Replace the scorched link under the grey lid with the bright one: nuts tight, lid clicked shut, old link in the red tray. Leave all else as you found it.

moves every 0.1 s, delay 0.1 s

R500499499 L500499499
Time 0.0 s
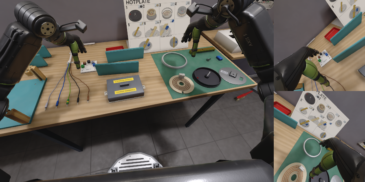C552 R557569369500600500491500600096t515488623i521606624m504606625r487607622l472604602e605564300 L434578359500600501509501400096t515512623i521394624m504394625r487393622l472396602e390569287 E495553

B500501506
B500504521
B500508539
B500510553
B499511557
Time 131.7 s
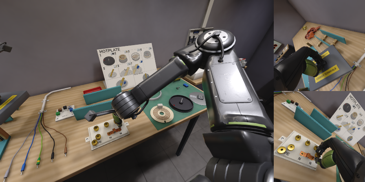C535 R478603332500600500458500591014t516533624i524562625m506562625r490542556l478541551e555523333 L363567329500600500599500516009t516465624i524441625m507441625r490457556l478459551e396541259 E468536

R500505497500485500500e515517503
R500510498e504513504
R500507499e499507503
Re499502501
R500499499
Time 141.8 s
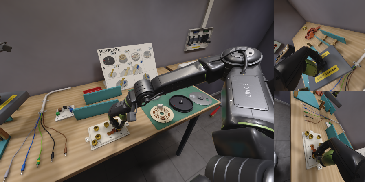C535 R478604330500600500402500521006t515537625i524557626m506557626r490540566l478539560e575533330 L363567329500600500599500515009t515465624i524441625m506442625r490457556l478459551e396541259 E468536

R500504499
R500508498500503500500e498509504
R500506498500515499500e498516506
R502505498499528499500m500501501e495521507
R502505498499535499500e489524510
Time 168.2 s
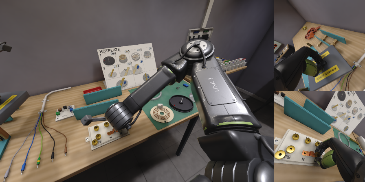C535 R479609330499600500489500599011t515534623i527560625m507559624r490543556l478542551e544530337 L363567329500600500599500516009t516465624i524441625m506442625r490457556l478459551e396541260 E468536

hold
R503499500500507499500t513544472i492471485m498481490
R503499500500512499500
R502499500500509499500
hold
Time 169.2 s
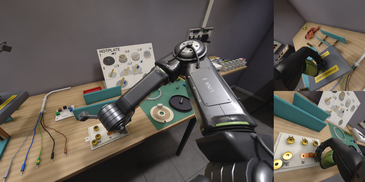C535 R479609330500600500508500600012t515533623i525562626m510559623r490543556l478542551e539530336 L363567329500600500599500516009t516465624i524441625m506442625r490457556l478459551e396541259 E468536

hold
hold
R500499499500506500500
R499499499500511500500
R499499499500509500500t515545471
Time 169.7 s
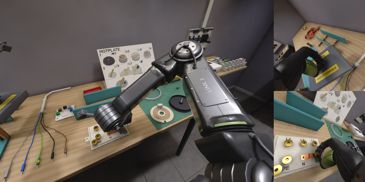C535 R479609330500600500518500598012t514533623i525562626m510558623r490543556l478542551e537530336 L363567329500600500599500516009t516465623i524440625m506441625r490457556l478459551e396541259 E468536

hold
hold
Rt514537480i495477489m496485492
Rt505513496i498492497m498495498
R500499499t500499500i501501500m500501500
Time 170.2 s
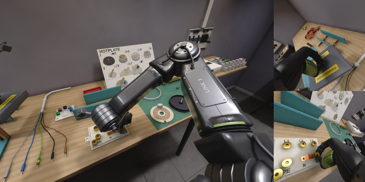C535 R479609330500600500524500597012t515533623i520562626m509557623r490543556l478542551e535530336 L363567329500600500599500516009t516465623i524440625m506441625r490457556l478459551e396541259 E468536

Rt498497500i504502500m502506501
Rt499495500i502504500m502508501 Lt500482493
Rt500491500i501507499m501512501r500498503l501498502
Ri500505500m499512502r500499503l500499503
Rt501496501i500502500m499505502r500498506l501498505
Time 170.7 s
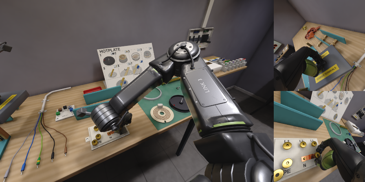C535 R479609330500600500524500597027t514526624i524569625m510567624r490542557l478541552e535530336 L363567329500600500599500515009t516465623i524440625m506441625r490457556l478459551e396541259 E468536

Rt501500501m497500501l500499503
Rl501498503
Rr500500502l501499503
R501498499t500501500r500500502
R501496499r500500502l500500502
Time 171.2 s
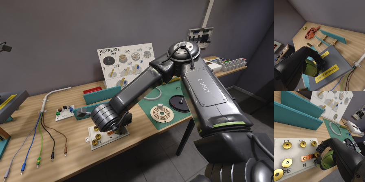C535 R479609330500600500524500597030t515524625i524569626m507569625r490541563l479539558e535530336 L363567329500600500599500516009t516465623i524440625m506441625r490457556l478459551e396541259 E468536

R501489499r500500502
R500482499500499500500l500500501
R496483496500493500500e504488496
R490488493500484500500r500499501
R482494487500470500500
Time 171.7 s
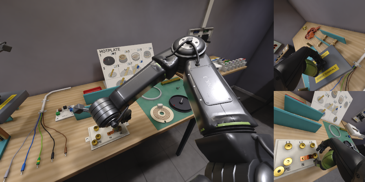C535 R478603329500600500517500599030t515525624i524569626m507569625r490541565l479539559e537527335 L363567329500600500599500515009t516465623i524440625m506441625r490457556l478459551e396541259 E468536

R475497483500458500500
R472499479500451500500
R471499479499449501500e513502501
R471499479499449501500
R472498480500451501500
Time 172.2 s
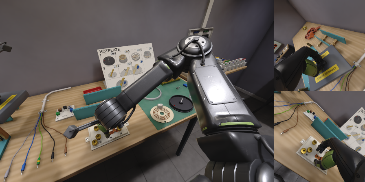C535 R464602320500600500440501580030t515525624i524569626m507569625r490540566l479539559e541527335 L363567329500600500599500515009t516465623i524440625m506441625r490457556l478459551e396541259 E468536

R476499483500459501500
R482499487499469502500
R490499492499483502500
R497499497500494501500
hold
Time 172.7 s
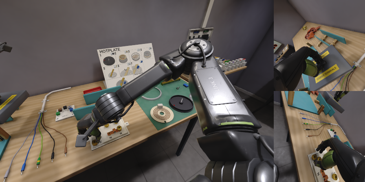C535 R454602313500600500407500536030t515525624i524569626m507569625r490540566l479539559e543529336 L363568329500600500599500515009t516465623i524440625m506441625r490457556l478459551e396541259 E468536

hold
R501508499
R501516499
R501517499
R501514500
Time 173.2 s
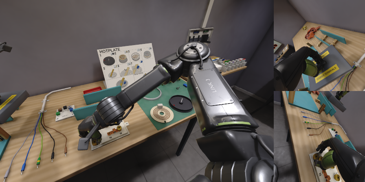C535 R454607313500600500407500536030t515525624i524569626m507569625r490540566l479539559e542531337 L363568329500600500599500516009t516465623i524440625m506441625r490457556l478459551e396541259 E468536

R501508499
R501502499500500500500
hold
hold
Rt500505500i500494500m500495500
hold
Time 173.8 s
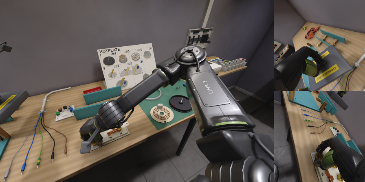C535 R454610314500600500407500536030t515525624i524569626m507569625r490540566l479539559e541534338 L363567329500600500599500516009t516465623i524440625m506441625r490457556l478459551e396541259 E468536

Rt500505500i499494500m500495500
Rt500505500i499494500m500495500
Ri500494500m500495500
Rt500501500i500498500m500499500
Rt501509497i499496498m499497498r500500499l500501499
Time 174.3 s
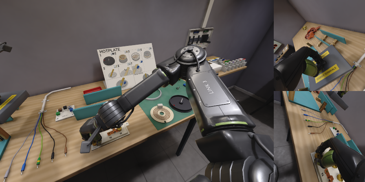C535 R454610314500600500407500536018t515529625i524561626m507562626r490540566l479539559e542534338 L363568329500600500599500516009t516465623i524440625m506441625r490457556l478459551e396541259 E468536

Rt502518494i498493497m499494497r500500497l501500498
R500498499t502523492i498490496m499491496l501500497
R500492499t502521493i498489496r500500497l501500497e499491497
R501484499i498488496m500490496r500500497e503487496
R503482501r500500497l500500498e507488496 Lt500483494m499511494
